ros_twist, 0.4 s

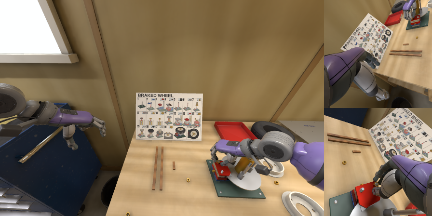R 441 -247 914, 0 0 -100, 73 68 0, 14, tips 14 32 124, 24 62 125, 6 61 125, -10 43 55. L 422 270 1067, 0 0 -100, -70 71 0, 75, tips 15 -2 125, 24 -92 126, 7 -92 126, -10 -40 66. Base. Head 1 33. Camera 159 2 1374, 84 2 -54, 2 -100 0

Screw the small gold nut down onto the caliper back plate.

right_twist: {linear: {x: 0.003, y: -0.002, z: 0.000}, angular: {x: -0.01, y: 0.00, z: 1.70}}
right_gripper: {position: 0.016}
right_thumb: {thumb_x: 0.000, thumb_y: 0.000, thumb_z: 0.000}
right_index: {index_x: 0.000, index_y: 0.003, index_z: 0.000}
right_middle: {middle_x: 0.000, middle_y: 0.003, middle_z: 0.000}
right_ring: {ring_x: 0.000, ring_y: -0.004, ring_z: 0.014}
left_twist: {linear: {x: 0.000, y: 0.000, z: 0.000}, angular: {x: 0.00, y: 0.00, z: 0.00}}
left_gripper: {position: 0.074}
left_thumb: {thumb_x: 0.000, thumb_y: 0.000, thumb_z: 0.000}
left_index: {index_x: 0.000, index_y: 0.000, index_z: 0.000}
left_middle: {middle_x: 0.000, middle_y: 0.000, middle_z: 0.000}
left_ring: {ring_x: 0.000, ring_y: 0.000, ring_z: 0.000}
cmd_vel: {linear: {x: 0.000, y: 0.000}, angular: {z: 0.000}}
head: {pan: 0.00, tilt: 0.00}
